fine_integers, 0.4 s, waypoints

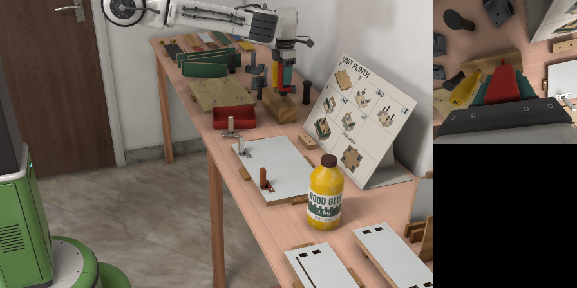R 893 223 142, 1 0 -100, -5 -100 0, 46. Camera 204 -1327 864, 23 83 -51, 96 -28 -3
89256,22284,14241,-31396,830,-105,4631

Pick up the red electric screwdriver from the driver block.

89253,22289,17985,-31420,688,65,3651
